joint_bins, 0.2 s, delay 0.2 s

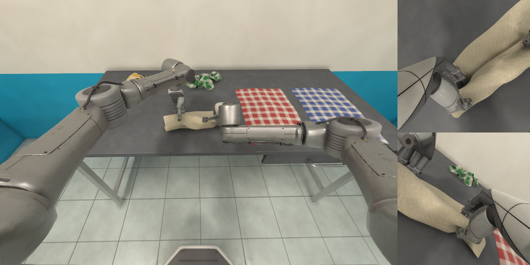R joints 60 41 -81 102 15 -69 92, 711 -90 831, 21 0 -98, 98 1 21, 23, tips 16 33 133, 24 72 134, 6 73 135, -11 71 132. L joints 76 21 -70 49 84 -88 42, 720 93 841, -68 -1 -73, -73 -1 68, 33, tips 15 -26 134, 25 -75 135, 7 -75 135, -11 -76 131. Torso joints 690. Base. Head 0 48. Camera 136 0 1386, 67 0 -75, 0 -100 0

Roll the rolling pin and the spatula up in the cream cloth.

128 128 128 128 128 128 128 20 128 128 128 128 129 129 128 128 128 128 128 128 126 134 127 143 122 132 137 105 128 130 128 128 127 128 128 127 128 128 126 128 128 128 128 128 128 128
